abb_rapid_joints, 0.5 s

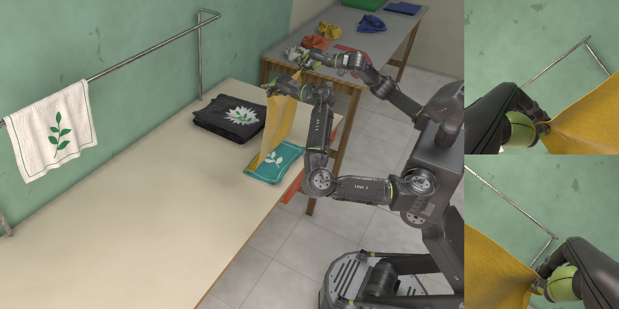R joints 93 30 -53 98 32 -77 47, 625 -114 1230, 68 7 -73, 73 9 68, 0, tips 17 41 125, 22 51 126, 8 50 126, -13 47 122, -28 49 110. L joints 93 34 -54 99 34 -75 48, 622 139 1233, 68 -7 -73, -72 7 -69, 0, tips 14 -43 124, 21 -51 126, 5 -49 126, -12 -47 121, -28 -88 110. Torso joints 340. Base. Camera 74 1301 1968, 41 -66 -63, -84 -55 3
T_ROB_R: MoveAbsJ [92.8,30.2,-53.4,97.5,32.4,-76.5,47.4], vmax, fine, tool0;
T_ROB_R: g_MoveTo 0.0;
T_ROB_R: Set_thumb [16.6,40.8,124.8];
T_ROB_R: Set_index [21.7,51.3,126.0];
T_ROB_R: Set_middle [7.8,49.8,126.1];
T_ROB_R: Set_ring [-12.6,47.3,121.5];
T_ROB_R: Set_little [-27.8,49.3,109.6];
T_ROB_L: MoveAbsJ [93.2,34.2,-53.7,98.9,34.4,-75.2,47.9], vmax, fine, tool0;
T_ROB_L: g_MoveTo 0.0;
T_ROB_L: Set_thumb [14.5,-43.2,124.2];
T_ROB_L: Set_index [21.3,-51.4,126.0];
T_ROB_L: Set_middle [4.9,-48.8,126.1];
T_ROB_L: Set_ring [-12.4,-46.7,121.3];
T_ROB_L: Set_little [-28.0,-88.0,109.6];
Set_torso [340.3];
Set_base [0.0,0.0,0.0];

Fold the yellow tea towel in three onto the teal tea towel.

T_ROB_R: MoveAbsJ [92.0,33.0,-53.9,105.7,38.8,-85.6,50.6], vmax, fine, tool0;
T_ROB_R: Set_thumb [20.5,79.3,102.8];
T_ROB_R: Set_index [18.5,26.7,113.8];
T_ROB_R: Set_middle [4.7,38.0,119.4];
T_ROB_R: Set_ring [-12.6,47.2,121.6];
T_ROB_R: Set_little [-27.8,49.7,109.6];
T_ROB_L: MoveAbsJ [92.4,37.4,-54.3,107.2,40.5,-83.5,51.2], vmax, fine, tool0;
T_ROB_L: Set_thumb [20.7,-79.3,103.3];
T_ROB_L: Set_index [18.7,-27.7,114.7];
T_ROB_L: Set_middle [4.9,-36.9,119.2];
T_ROB_L: Set_ring [-12.4,-46.7,121.1];
T_ROB_L: Set_little [-27.8,-88.8,109.7];
Set_torso [339.0];
